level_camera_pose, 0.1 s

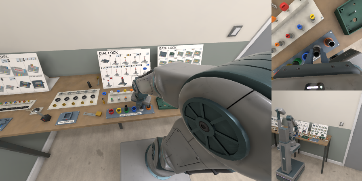R 37 516 348, 6 99 13, 92 0 -39, 22. Base. Head -7 46. Camera 562, 0 72 69, 100 0 0
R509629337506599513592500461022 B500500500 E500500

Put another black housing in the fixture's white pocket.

R509630337506599513592500461044
